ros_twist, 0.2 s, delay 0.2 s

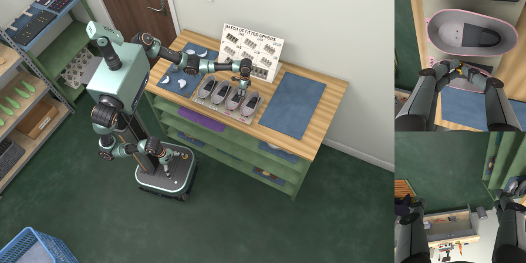R 363 -253 165, 37 0 -93, 26 96 10, 126, tips 0 -75 146, 12 74 147, -12 74 147. L 599 331 107, -3 -18 -98, 16 97 -18, 2, tips 0 11 145, 12 -9 147, -12 -9 147. Base. Camera 884 -800 1726, -26 43 -86, 94 30 -14

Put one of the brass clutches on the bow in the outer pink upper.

right_twist: {linear: {x: -0.011, y: -0.003, z: 0.004}, angular: {x: 0.01, y: -0.01, z: 0.00}}
right_gripper: {position: 0.126}
right_thumb: {thumb_x: 0.000, thumb_y: 0.000, thumb_z: 0.000}
right_index: {index_x: 0.000, index_y: 0.000, index_z: 0.000}
right_middle: {middle_x: 0.000, middle_y: 0.000, middle_z: 0.000}
left_twist: {linear: {x: -0.009, y: -0.003, z: 0.007}, angular: {x: 0.01, y: -0.01, z: 0.00}}
left_gripper: {position: 0.000}
left_thumb: {thumb_x: 0.000, thumb_y: 0.000, thumb_z: 0.000}
left_index: {index_x: 0.000, index_y: 0.000, index_z: 0.000}
left_middle: {middle_x: 0.000, middle_y: 0.000, middle_z: 0.000}
cmd_vel: {linear: {x: 0.040, y: -0.007}, angular: {z: -0.07}}
